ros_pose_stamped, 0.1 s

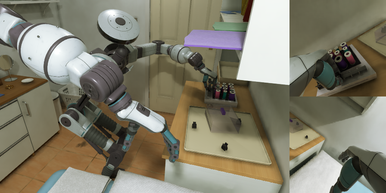R 472 -685 290, 0 0 -100, 100 0 0, 119, tips 21 -14 152, 30 130 154, 6 130 155. L 765 314 71, 8 -1 -100, -100 -3 -8, 3, tips 22 -40 153, 25 -72 155, 9 -56 78. Base. Camera 551 -1133 701, -18 87 -45, 98 20 0
right_pose: {position: {x: 0.4719, y: -0.6846, z: 0.2897}, orientation: {x: 0.708, y: 0.707, z: 0.000, w: 0.001}}
right_gripper: {position: 0.1190}
right_thumb: {thumb_x: 0.0213, thumb_y: -0.0135, thumb_z: 0.1519}
right_index: {index_x: 0.0300, index_y: 0.1296, index_z: 0.1536}
right_middle: {middle_x: 0.0057, middle_y: 0.1303, middle_z: 0.1545}
left_pose: {position: {x: 0.7651, y: 0.3144, z: 0.0705}, orientation: {x: -0.716, y: 0.697, z: -0.033, w: 0.022}}
left_gripper: {position: 0.0032}
left_thumb: {thumb_x: 0.0218, thumb_y: -0.0402, thumb_z: 0.1532}
left_index: {index_x: 0.0246, index_y: -0.0720, index_z: 0.1552}
left_middle: {middle_x: 0.0090, middle_y: -0.0556, middle_z: 0.0783}
base: {forward: 0.0000, left: 0.0000, turn_left: 0.000}

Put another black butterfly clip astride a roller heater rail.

right_pose: {position: {x: 0.4721, y: -0.6845, z: 0.2897}, orientation: {x: 0.708, y: 0.707, z: 0.000, w: 0.001}}
left_pose: {position: {x: 0.7652, y: 0.3145, z: 0.0704}, orientation: {x: -0.716, y: 0.696, z: -0.033, w: 0.022}}
left_gripper: {position: 0.0120}
left_thumb: {thumb_x: 0.0218, thumb_y: -0.0332, thumb_z: 0.1532}
left_index: {index_x: 0.0236, index_y: -0.0811, index_z: 0.1552}
left_middle: {middle_x: 0.0090, middle_y: -0.0546, middle_z: 0.0813}
base: {forward: 0.0000, left: 0.0002, turn_left: 0.000}
